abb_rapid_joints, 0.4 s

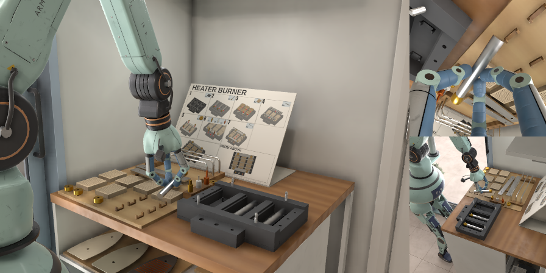R joints -4 17 130 -7 12 -90, 410 28 76, 23 0 -97, -18 98 -4, 11, tips 0 -18 146, 7 8 144, -8 8 143. Torso joints 291. Base. Camera -246 -577 405, 77 59 -24, 61 -79 2
MoveAbsJ [-4.3,17.3,130.1,-7.3,12.4,-89.7], vmax, fine, tool0;
g_MoveTo 10.6;
Set_thumb [0.0,-17.7,146.1];
Set_index [7.5,7.8,143.9];
Set_middle [-8.2,7.9,143.5];
Set_torso [291.4];
Set_base [0.0,0.0,0.0];

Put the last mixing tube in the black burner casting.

MoveAbsJ [-1.3,18.7,125.7,-2.1,17.9,-62.6], vmax, fine, tool0;
g_MoveTo 0.4;
Set_thumb [0.0,-9.0,142.2];
Set_index [4.3,2.4,141.4];
Set_middle [-5.7,2.7,141.4];
Set_base [0.1,0.0,0.0];
